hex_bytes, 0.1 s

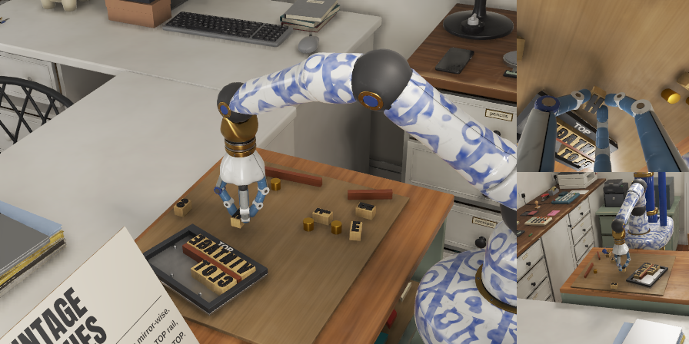R -68 935 1306, 1 100 1, 88 0 -48, 19, tips 0 -29 146, 11 6 146, -11 5 146. Base. Camera 988, -2 54 84, 100 5 0

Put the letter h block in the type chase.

7C27E07B28058036FFF98800800800800800800800800800800800800
